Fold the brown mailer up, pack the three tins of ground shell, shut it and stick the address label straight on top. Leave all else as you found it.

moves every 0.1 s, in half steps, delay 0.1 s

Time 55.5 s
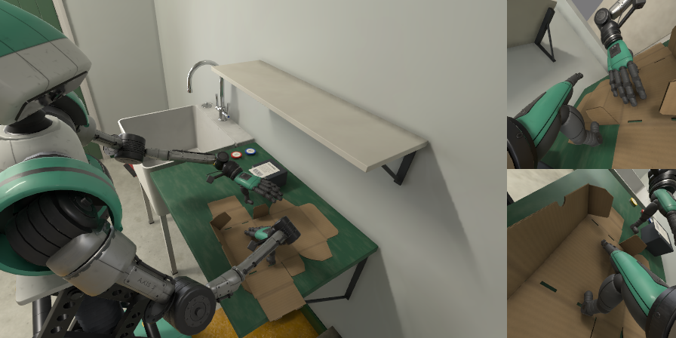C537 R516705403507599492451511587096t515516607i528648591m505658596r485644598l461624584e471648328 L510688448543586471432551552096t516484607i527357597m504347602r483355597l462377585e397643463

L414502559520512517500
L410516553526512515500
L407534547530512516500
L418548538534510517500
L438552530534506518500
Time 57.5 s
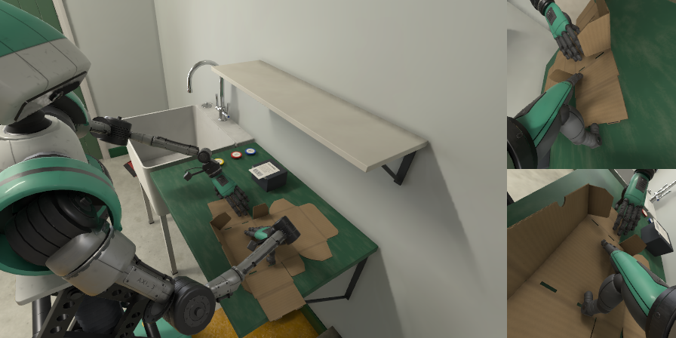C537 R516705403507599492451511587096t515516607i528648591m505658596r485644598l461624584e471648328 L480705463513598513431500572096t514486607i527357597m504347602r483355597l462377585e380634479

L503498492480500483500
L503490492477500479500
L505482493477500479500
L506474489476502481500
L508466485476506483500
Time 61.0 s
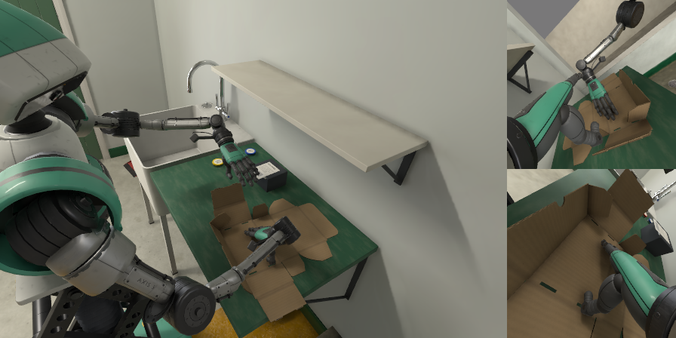C537 R516705403507599492451511587096t515516607i528648591m506658597r485644598l461624584e471648328 L489660444518593469454536581096t516484607i527357597m504347602r483355597l462377585e390627480

hold
R497504494494500501500
R499480496499504504500
R502450496505510507500i499498502m496496505r496501500
R503428494513514508500m489498501r495502498
R497410473525522511500m491502498r497503497
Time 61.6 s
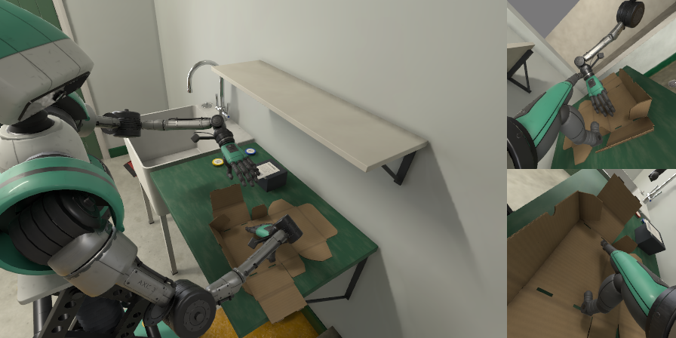C537 R516699402503600495456506589096t515516607i528646594m508651604r484643599l461624584e471648326 L490660444518593469453536581096t516484607i527357597m504347602r483355597l462377585e390628480

R491402448536528515500i500502497m498501498
R483414425542536516500i500503496m502501499
R477434414545542512500m502501499
R470458407543552508500i500502497e369530404
R462472406540558503500e341526421
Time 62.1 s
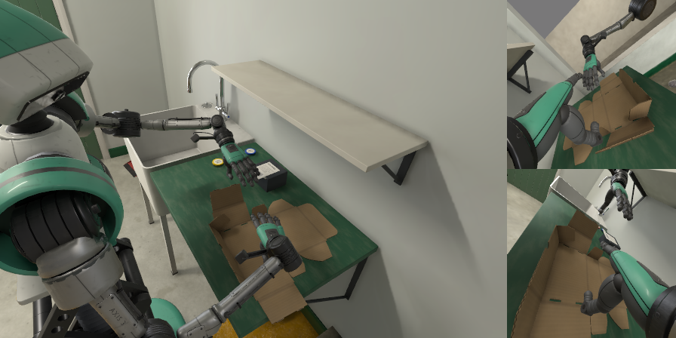C537 R512679389497596528484471594096t515516607i527646595m504653602r482645598l461624584e458652306 L490660444518593469454536581096t516484607i527357597m504347602r483355597l462377585e390627480

R448492417524552503500e340514441
R438508436508540503500 L500500498502500500500
R435546459483528504500 L508504483506502503500
R440582478465520508500 L517510464511502506500
R462604499461518509500 L524518453517502510500
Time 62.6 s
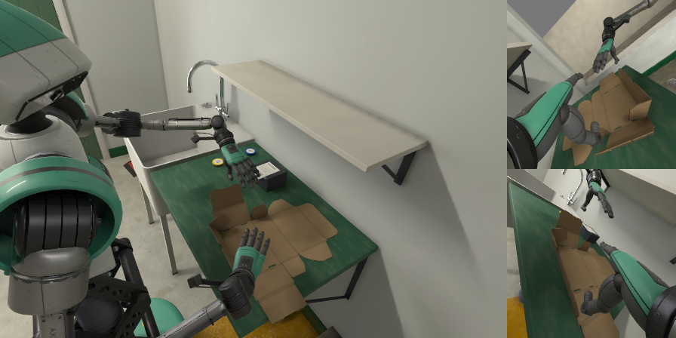C537 R498682373507593535519464591096t515516607i527644596m504654602r482645598l461624584e423655292 L490661442516594471454534582096t516484607i527357597m504347602r483355597l462377585e391627480

R486602512469518508500e487514526 L526526451521502511500e544486488
R498566512483512504500 L531546448525502513500e553488479
R499526506494506501500 L533566448526500513500e561494466
L532588452526500515500e560504453
L529602461525500513500e555510447
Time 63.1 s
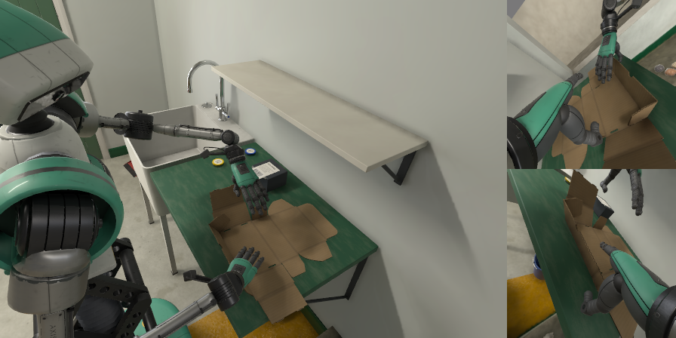C537 R495699374505598517531482593096t515516607i527644596m504654602r482645598l461624584e419656295 L498675429504600492452509587096t516484607i527357597m504347602r483355597l462377585e406625472

L519614474523500511500e545518447
R500500500 L512610483519500509500e535518448
L507596489519500509500
L506576489519500509500
L503558490513500506500
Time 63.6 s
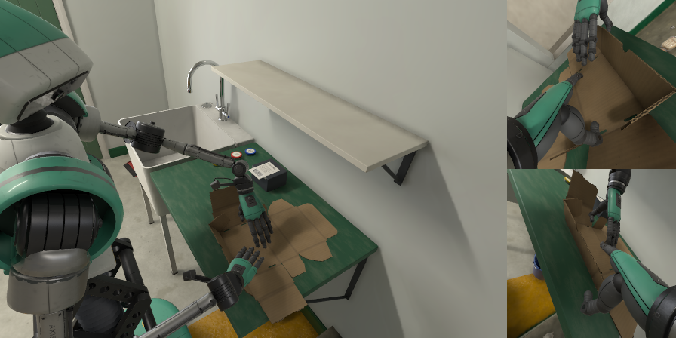C537 R495699374506598517531482594096t515516607i527644596m504654602r482645598l461624584e419656295 L501699425495600508452490587096t516484607i527357597m504347602r483355597l462377585e415628461

L501546494
L498538500
L496536501
L496532501m499508509r499502502
Li500502502m499510512r499503504
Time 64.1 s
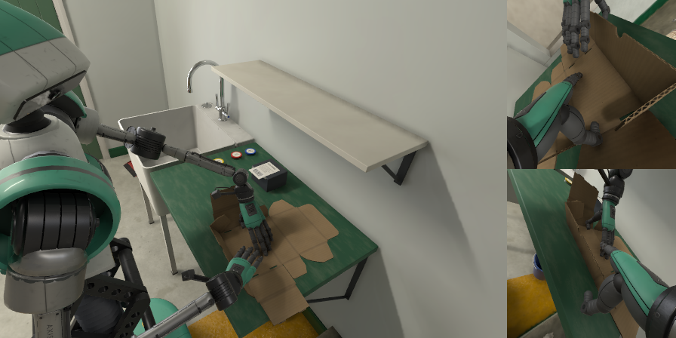C537 R494699374506598517531482594096t515516607i527645596m504654602r482645598l461624584e419656295 L502705424496599510452490587096t516484607i527356596m505342596r483354596l462377585e418631455

Li500503503r498503505
Li500504504m498510512r499504505
Li500504505m498510512r499504505
Lm498510512r498498497
Lm498510512r499496495
R510502499
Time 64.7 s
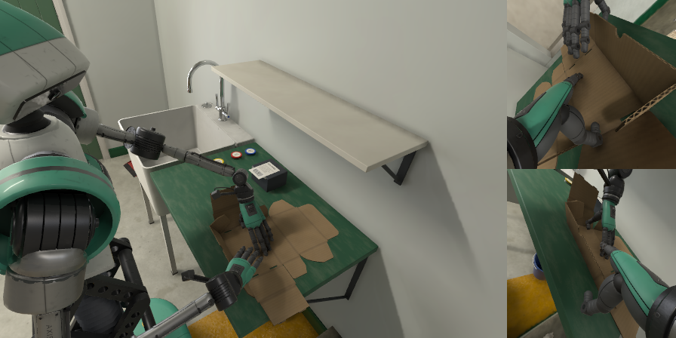C537 R494699374506598517531482594096t515516607i527645596m504654602r482645598l461624584e419656295 L502705424497600509452491587096t516485607i527357598m504343598r482356599l462377585e417631455

R512504500 Li500499498m500502503r501496495
L496532501i500498497m500500499r501497495
Li500498496m501498497r501499499
Li500499498m500498496
Li500501501m499497495
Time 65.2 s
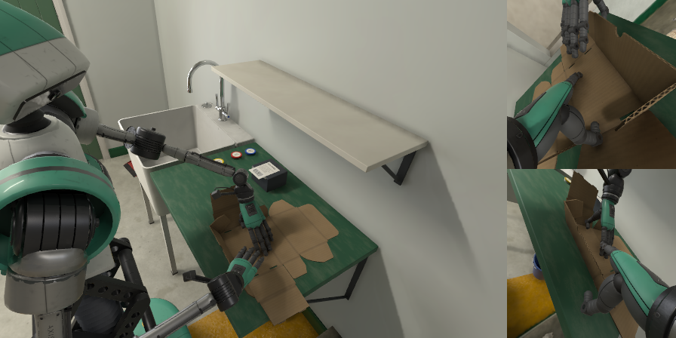C537 R495699374506598517531482594096t515516607i527645596m504654602r482645598l461624584e420656295 L502705424496599510452490587096t516483607i527355595m505341595r482352594l462377585e417631455

Li500503505r500501501
hold
R509500493500496502500 Li500503504m499504505
R516496488500492500500 Li499505505m499505507r500503503
R528490489504484499500 Li499506507m499505508r499504505
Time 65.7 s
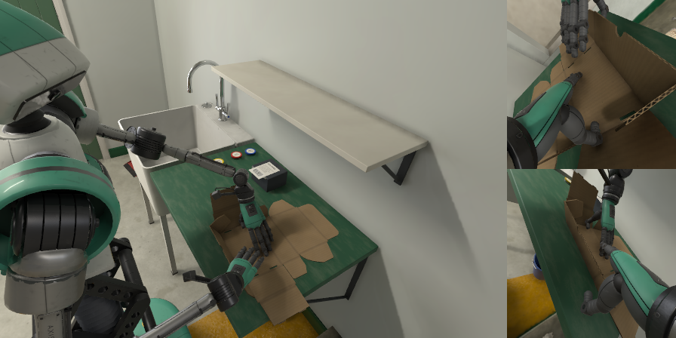C537 R495699373506598517530482594096t515516607i527645595m504654602r482645598l461624584e420656295 L502705424496599511452488587096t516483607i527355595m505340593r482352594l462377585e418630455

R537486495510474499500 Li499508508m499504506r499506506
R544480506514466500500 L496530501i499507508r500507508
R543478514516466500500 Li500508509m500505507r501507508
R534482518516474498500
R526488519518482500500
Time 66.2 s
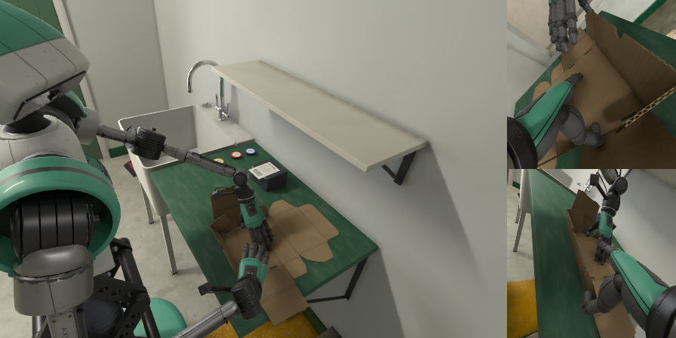C537 R503694373502597526508474596096t516516607i527645595m504654602r482645598l461624584e433655293 L503705423496599510452490587096t516485607i527357597m504342596r482355598l462377585e418631455

R522492521518484500500
R522492521518486500500
R517494522518486502500
R513496526518488502500
R511498526516488502500
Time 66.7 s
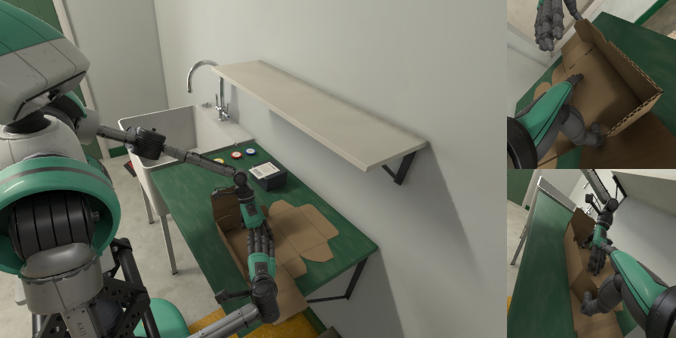C537 R507691378498591541494459591096t516515607i527645595m504654602r482645598l461624584e440656298 L503705423497600509452491587096t516485607i527358599m504342597r482356599l462377585e418631455

R509500527516488502500
R504498535518484504500
R496498544522482505500
R488500545520484505500
R479504542516486504500
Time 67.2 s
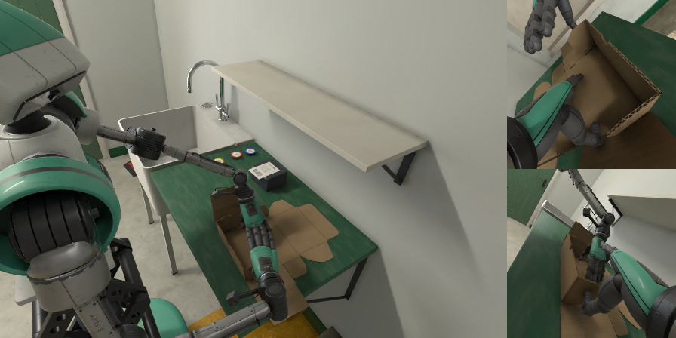C537 R507690387490583554484445582096t516515607i527645595m504654602r482645598l461624584e446657306 L503705423497600509452491587096t516485607i527358599m505342597r482356599l462377585e418631455

R469506534514488504500
R464508526513488506500
R462514515511490506500
R465516508509490505500
R469518502506494503500
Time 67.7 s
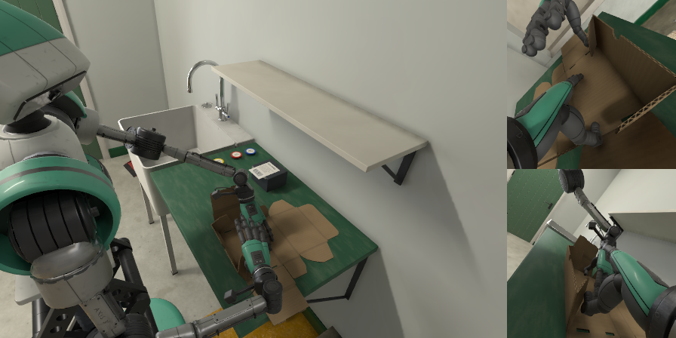C537 R498690395480575563477434572096t515516607i527645595m504654602r482645598l461624584e444659311 L503705423497600509452491587096t516485607i527358599m505342597r482356599l462377585e418631455

R482514500
R519498496494504499500i500501499
R556482491488510496500
R576480475484516496500
R572490461482520496500
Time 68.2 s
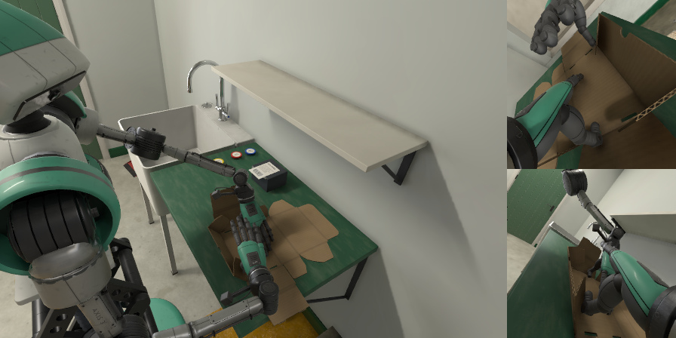C537 R498691394481576562477435573096t515516607i527646594m504654602r482645598l461624584e444659310 L503705423497600509452491587096t516485607i527358599m504342597r482356599l462377585e418631455

R570496459486528498500
R573498465492534499500i500499501
R586502477490530499500
R599508486480522499500i500499501
R609518500466512500500i500498502
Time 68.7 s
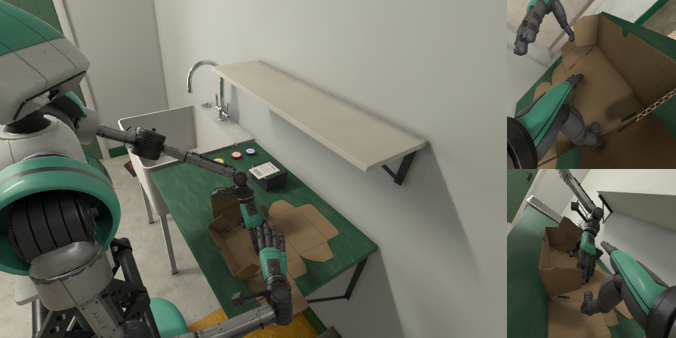C537 R516689385496583556494444583096t515516607i527645595m504654602r482645598l461624584e448657307 L503705423497600509452491587096t516485607i527358599m504342597r482356599l462377585e418631455

R610530508456508496500
R598538519449506485500
R580544524448506477500
R555544523453506474500
R534544518461504477500
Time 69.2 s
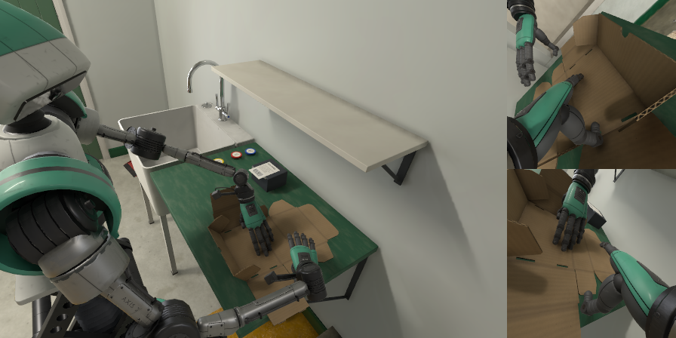C537 R543698386509598518499482598096t515516607i527643597m504654602r482645598l461624584e469648317 L503705423497600509452491587096t516485607i527358599m505342597r482356599l462377585e418631455

R517540512474502485500
R507534509485500494500
R501522504492500499500
hold
hold
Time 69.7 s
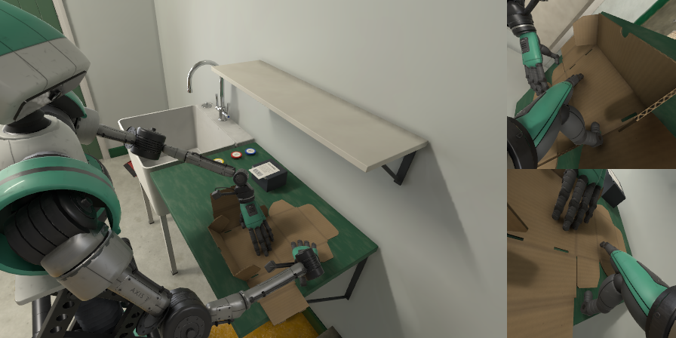C537 R546705387518598500499500600096t515516607i527643597m504654602r482645598l461624584e471647320 L503705423497600509452491587096t516485607i527358599m505342597r482356599l462377585e418631455

R504504501
hold
R504506501
R504510502
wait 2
R504510501500500502500
hold
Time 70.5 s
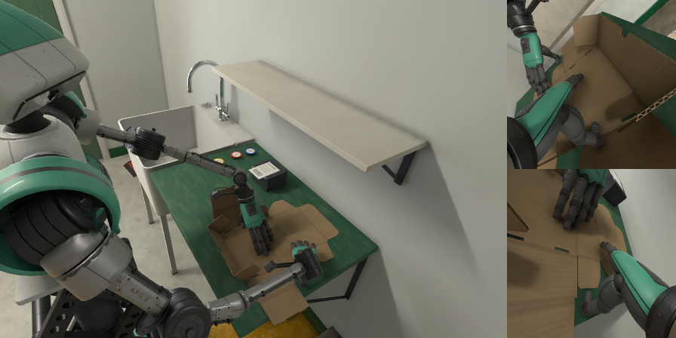C537 R546705387518598500499500600096t515516607i527643597m504654602r482645598l461624584e471647320 L503705423497600509452491587096t516485607i527358599m504342597r482356599l462377585e418631455

hold
R499510510
R493510519
R490510527
R491508525
R491508521504500502500
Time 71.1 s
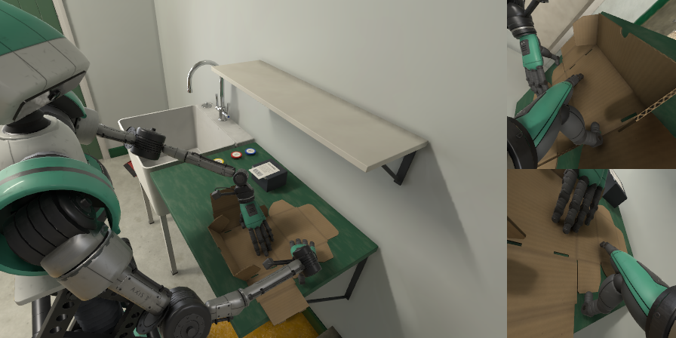C537 R545705389518598500500501600096t514515607i527643597m504654602r482645598l461624584e471648321 L503705423497600509452491587096t516485607i527358599m504342597r482356599l462377585e418631455

R494508515508500501500
R496504512516500502500
R497498510524500501500
R497494508530500502500
R497488506532500502500
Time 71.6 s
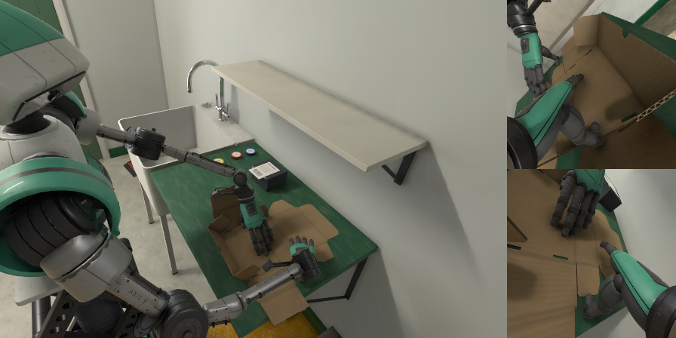C537 R544704390518598508499492600096t512512608i527643597m504654602r482645598l461624584e469649319 L503705423497600509452491587096t516485607i527358599m504343597r482356599l462377585e417631455

R497480506530500502500
R495474509528500502500
R490468515524498505500
R487464523521498511500
R482464532518494516500
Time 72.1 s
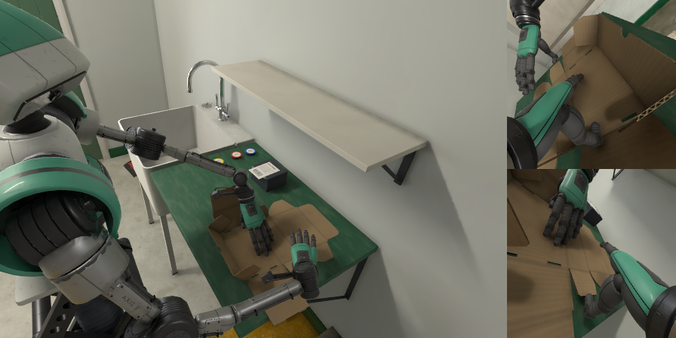C537 R543698391517593532499468595096t511513608i527643597m504654602r482645598l461624584e465651317 L503705423497600509452491587096t516485607i527358599m505343597r482356599l462377585e417631455

R477466539518492520500
R474478545518492520500
R478492544516494518500
R485496534517496510500
R488502529520498505500
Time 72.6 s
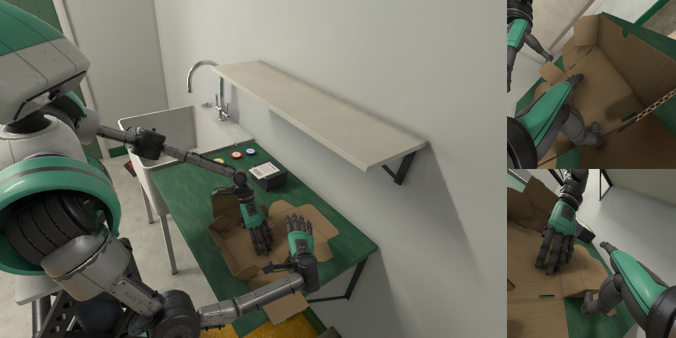C537 R537689400502589545499455589096t515515607i527643597m504654602r482645598l461624584e466651321 L503705423497600509452491587096t516484607i527358599m505343597r482356599l462377585e417631455

R488510527520500503500
R488518531516500502500
R487530535
R489538537498500500500
R492546533488500500500
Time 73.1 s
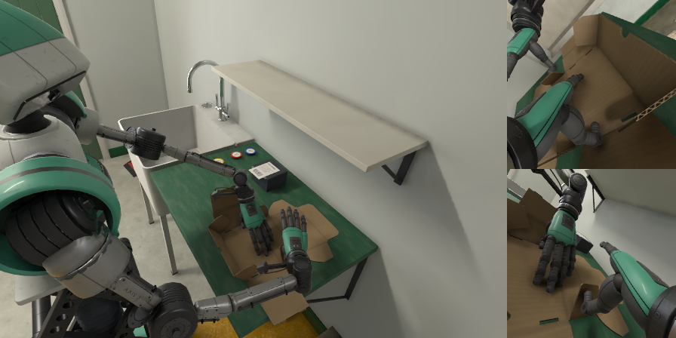C537 R533691408500582557499443582096t515516607i527643597m504654602r482645598l461624584e463653326 L503705423497600509452491587096t516484607i527358599m505343597r482356599l462377585e417631455

R497544524486500500500
R505512505494500501500
R510474483506500501500
R519456464512500500500
R524458453510500499500
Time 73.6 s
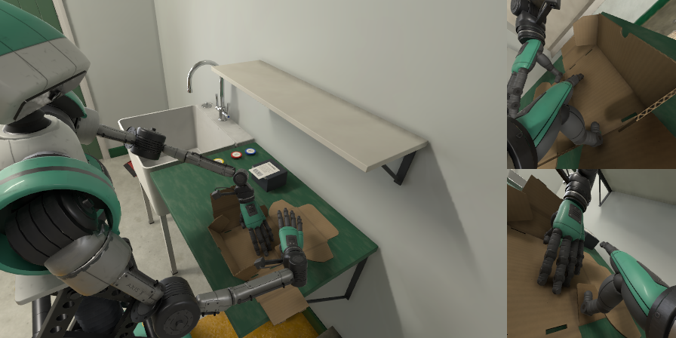C537 R532694410500584554499446584096t516516607i527643597m504654602r482645598l461624584e463653326 L503705423497600509452491587096t516484607i527358599m505343597r482356599l462377585e418631455

R531472444502502500500
R532488438494500499500
R528496421486496498500
R518500406482490498500
R509500396478488495500
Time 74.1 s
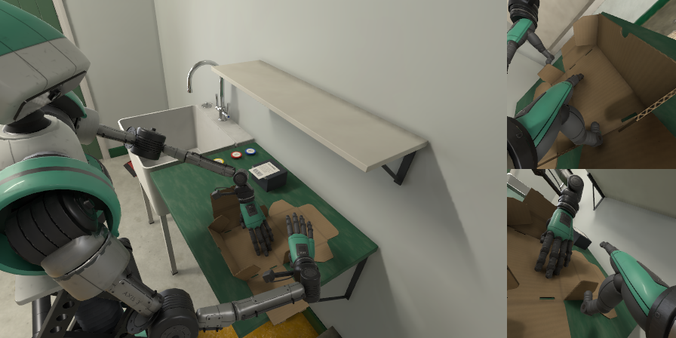C537 R538689396501585553498447585096t516516607i527643597m504654602r482645598l461624584e465652320 L503705423497600509452491587096t516484607i527358599m505343597r482356599l462377585e417631455

R501504395475488491500
R493518394472488486500
R489536396470488482500
R489548410466492482500
R491554430466494482500
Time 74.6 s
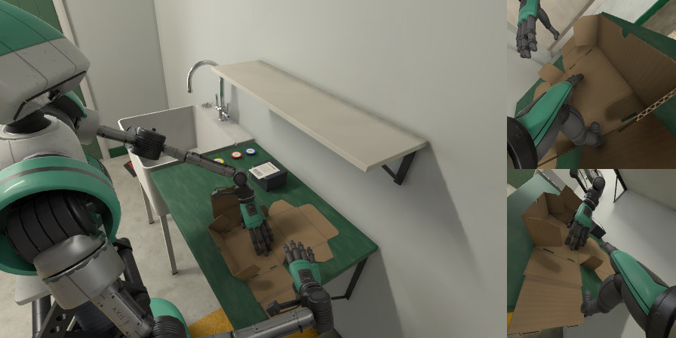C537 R536692368506594533485468594096t516516607i527643597m504654602r482645598l461624584e463648304 L503705423497600509452491587096t516484607i527358599m505343597r482356599l462377585e417631455

R495554459466498485500
R499550480469500490500
R502540496476500495500
R502532502484500496500
R501520504492500499500
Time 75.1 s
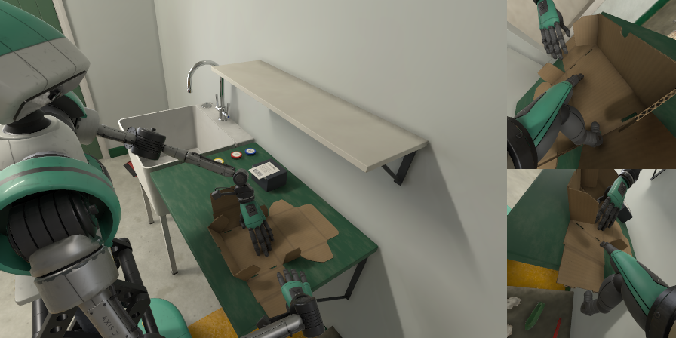C537 R535705356517598506480497598096t516516607i527643597m504654602r482645598l461624584e460647297 L503705423497600509452491587096t516484607i527358599m505343597r482356599l462377585e417631455

R502510502
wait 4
R504504502
hold
hold
hold
R499502508510500503500
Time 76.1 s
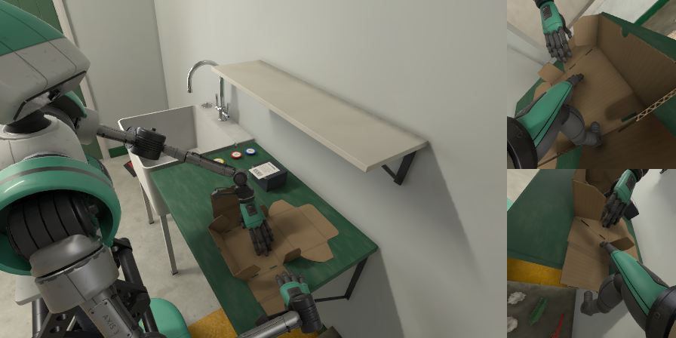C537 R535706357517598504480500598096t516516607i527643597m504654602r482645598l461624584e460647298 L503705423497600509452491587096t516484607i527358599m505343597r482356599l462377585e417631455

R496500516522500505500
R494500517526500505500
R494498517522500505500
R494494515518500504500
R496488516516500504500
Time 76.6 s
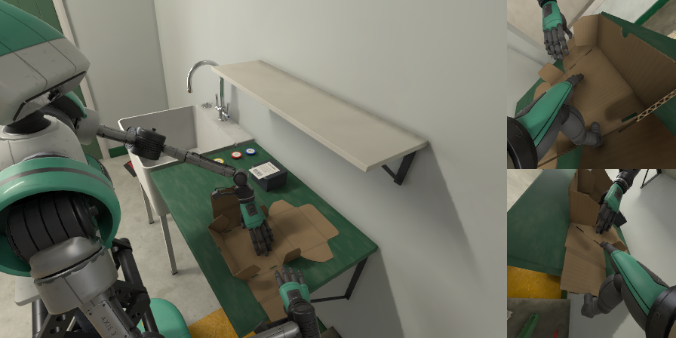C537 R533705359515597519481484597096t514513608i527643597m504654602r482645598l461624584e458649299 L503705423497600509452491587096t516485607i527358599m505343597r482356599l462377585e417631455

R496486516514500504500
R496484514511498506500
R494478515513496506500
R493472519515494508500
R491466523519490512500
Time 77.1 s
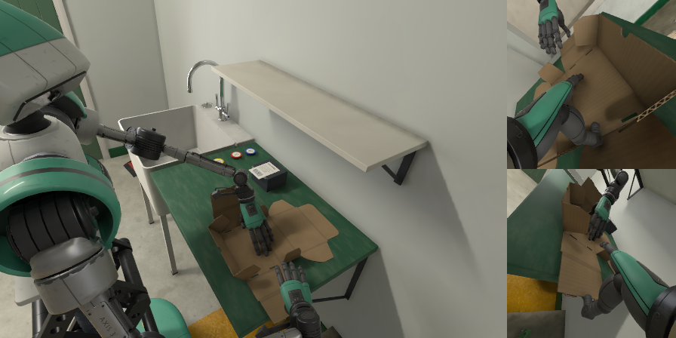C537 R533700360512595530480472594096t513510609i527643597m504654602r482645598l461624584e458649299 L503705423497600509452491587096t516485607i527358599m505343597r482356599l462377585e417631455

R488464527520484515500
R484464532520480517500
R483468538520480519500 Li500497496m499500500r500498497
R480472542520476521500 Li499496495m499499498r500496495
R485468534518476520500 Li499496495m499498496r500496495
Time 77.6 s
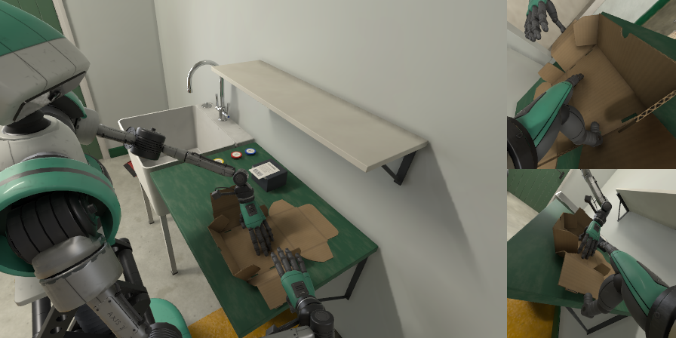C537 R528689366492588546470453583096t515514607i527643597m504654602r482645598l461624584e465648304 L502705424497600509452490587096t516483606i527356596m504341596r482354597l462377585e417631455

R486460532514476518500 Li499497495m499498496r500498496
R485452534506478513500 Li499497495m499497495r500499497
R480448544501486508500 Li500498497m499497495r500501500
R475448555498494504500
R469456565 Li501505506m500505507r500503505
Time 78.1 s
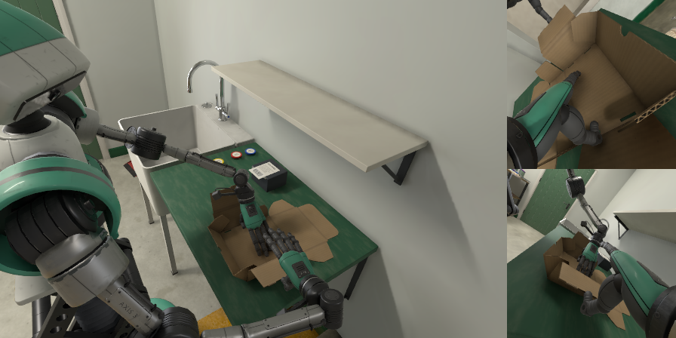C537 R523677375478584549464447576096t515515607i527643597m504654602r482645598l461624584e468647309 L502705424495599512452487587096t516483606i526352590m504338590r482352593l462377585e418630454

R464466572 Lm501508511
R462478578504500502500 Li500507508m501509513
R464490578507500505500 Li501504506m501509512r500504505
R466506574509500505500 Lm501508510r500504505
R469518569513500508500 Li501504505m501509511r500504505
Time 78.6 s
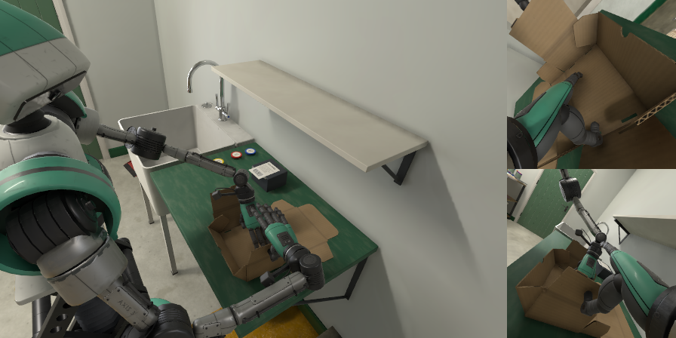C537 R513672393476583551464444574096t515516607i527643597m504654602r482645598l461624584e464651314 L503705423496599510452489587096t516484607i527355596m504341595r482354597l462377585e418630455

R473526555513500508500
R483524536511500506500
R506498499496500498500
R525472465483500492500e521482464
R537464446477500489500
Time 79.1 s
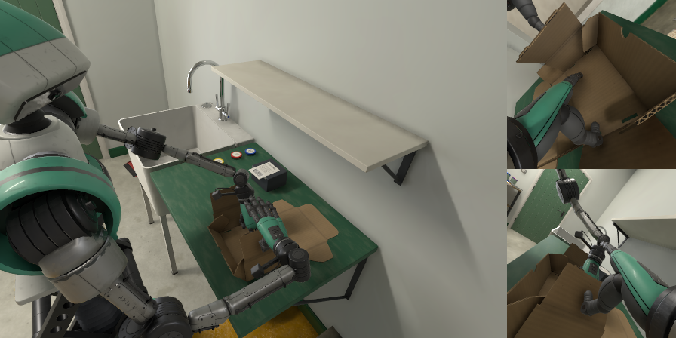C537 R509673399475580554465441573096t515516607i527643597m504654602r482645598l461624584e462653318 L503705423496599510452490587096t516485607i527356596m505341595r483355597l462377585e418631455

R535472444483500492500
R535478448487500494500
R535478448485500494500
R541466449481500493500
R545454449477500491500
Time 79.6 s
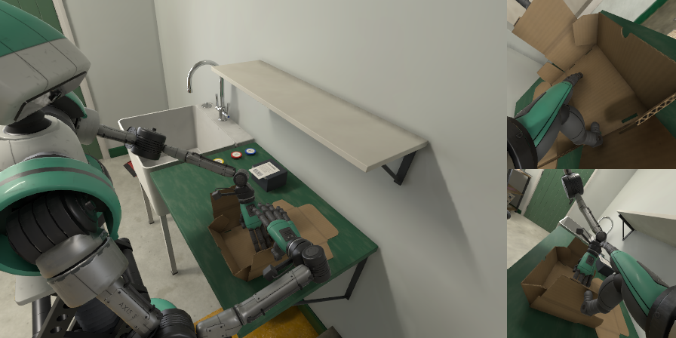C537 R517666385481589541461455581096t515516607i527643597m504654602r482645598l461624584e468647308 L503705423496599510452490587096t516485607i527356596m505341595r483355597l462377585e418631455

R532466468485500494500
R516486488492500497500
hold
hold
hold
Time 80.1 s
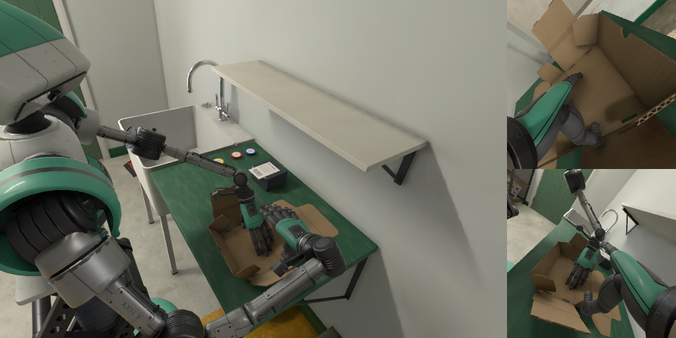C537 R522660378485594532460465584096t515516607i527643597m504654602r482645598l461624584e472642305 L503705423496599510452490587096t516485607i527356596m505341595r483355597l462377585e418631455

Rt500500501i500499502
Rt501496508i499491510m501493506r500491508l501498502
Rt503487515i498478520m502482515r502453523l504483514
Rt499478515i497468523m502466520r506409505l512440516
Rt496478505i498476516m501464517r507408467l516420487
Rt495485498i499484509m501474510r505442447l513436462
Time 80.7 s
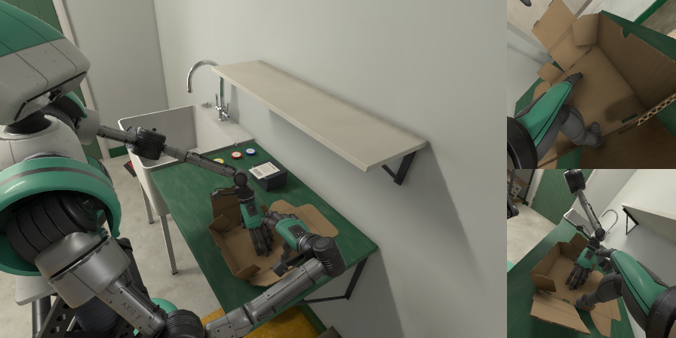C537 R522660379485593532460465584096t517499625i525618618m506628620r486576617l469585604e472642305 L503705423496599510452490587096t516485607i527356596m505341595r483355597l462377585e418631455

Rt502491498i500491504m500485503l506472460
Rt501496499m500493501l501496480
Ri500497501r500501497
Rr500500499
R509506509496500498500t499510501i500495501m500494500l501500499 L491520505
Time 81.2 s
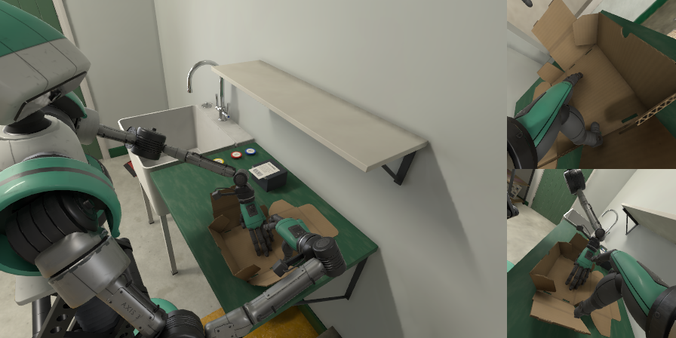C537 R522660379485593532460464584096t515488623i524605625m506607626r490540567l478539561e472642305 L503705423496599510452490587096t516485607i527356596m505341595r483355597l462377585e418631455

R517512524489500491500t500511501i500492500m500488499 L491504505
R522516535484500484500t500511501i500491500m500489500 L493490505i499501501m500507508r500501500
R521516539480500481500t500511500m500488500l500500499 L493480505m500509511r501499499
R517516539480500479500t500512500i500492499m500488500 L494480501i499499498m500510511r501498497
R517516537480500479500t500512500i500490500m500488500 L495486491i500499499m500510510r500499499
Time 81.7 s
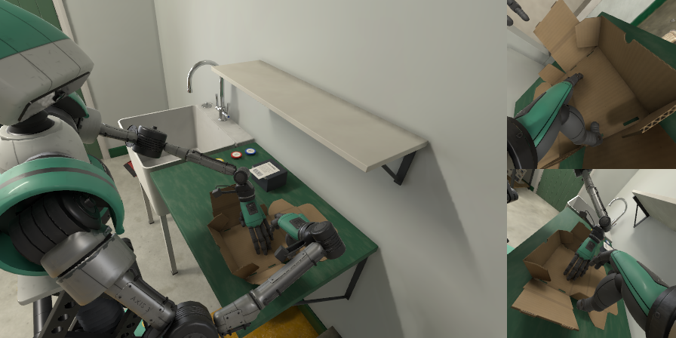C537 R527664385495598521457479588074t515503625i524592626m506592625r490540566l479539560e476641309 L502702424494599511452487587096t516484607i526357598m504347603r482355597l462377585e417630457

R517516537480500481500t500512500i500489500m500488500 L494496481502498502500
R519516537482500482500t500511500i500488500m500488500 L492500467m501501500
R519518539482500482500t500510500i500489500m500488500 L491502463500496500500m502493493
R519518537480500481500t500509500i500488500m500489500 L492504471m504490490
R519516537480500479500t500504500i500494500m500495500 L494508483m503491490
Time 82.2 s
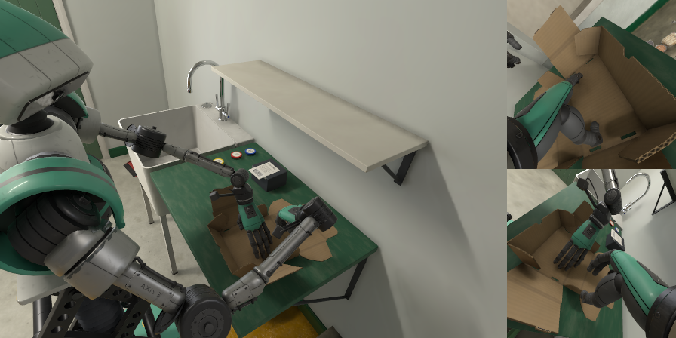C537 R532668394511599504455501589039t515520625i524575626m506573625r490540566l479539560e480638317 L500701417494599512450487586096t516484607i526356597m505349605r482355597l462377585e416630457

R519516537482500480500t500503500i500494500m500496500 L497516494m500497496
R514514530486500484500t500499500i500498500m500499500 L498528498m498501501
Rt500507499i500495499m500495499r500500499l500500499 L500538502m498503503e508504483
R501502504t500502500i500499500m500499500r500501500l501500500 L498538500502500502500m496507509e508504483
Rt500507499i500497499m500497499r500500499 L498532500i500501501m494507509r500502502
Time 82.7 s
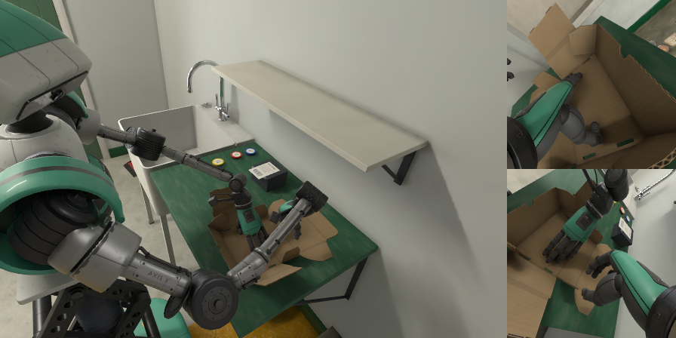C537 R536671400523597492456518588026t515526624i524567625m506567625r490540566l478539559e483635325 L500705416496599509450490586096t516484607i527356596m507342595r483354596l462377585e416632456

Rt500499500i500501500m500502500r500500501 Li500503502m492506508r499503503
Li501503503m491509510r500503504
Li501504504m490510511r500504505
Li501504505m489511511
Li502504505m490511511r501503504
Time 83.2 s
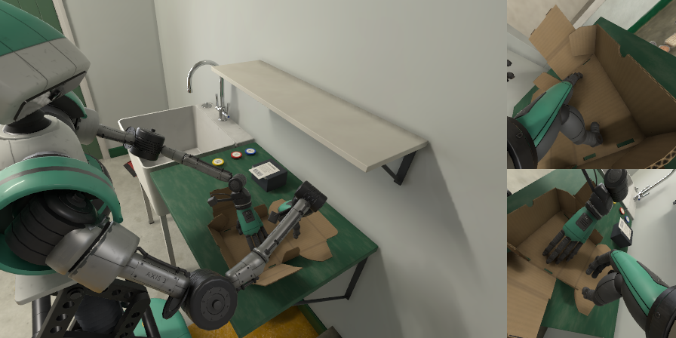C537 R536671400524597493456517588027t515526624i524567625m506568625r490540567l479539560e483636324 L500705416497600509450490586096t516485607i526357597m505343597r482355598l462377585e416632456

R506504499 Li502504505m490511511
R508504499
R508504499
hold
Li500498497m501505506r501496495
Li500497495m502504506r502496495
